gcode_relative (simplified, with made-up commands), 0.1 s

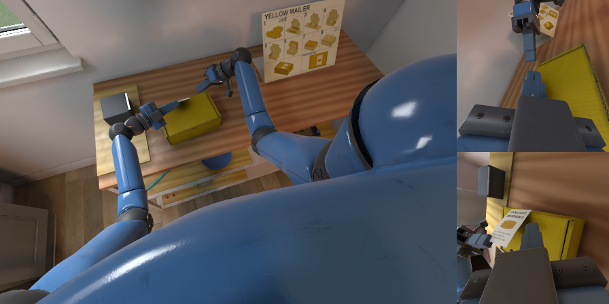R 665 -165 139, 32 68 -66, 30 -74 -61, 0. L 612 -39 160, 31 -94 -14, -64 -10 -76, 0. Base. Camera 85 -25 767, 37 -18 -91, -43 -90 0

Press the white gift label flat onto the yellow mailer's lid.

T1 G91 G1 X0.0 Y0.0 Z0.0 A0.0 B0.0 C0.0 S1.3
T2 G91 G1 X-8.4 Y-6.1 Z-3.9 A-0.7 B0.6 C-2.9 S0.4
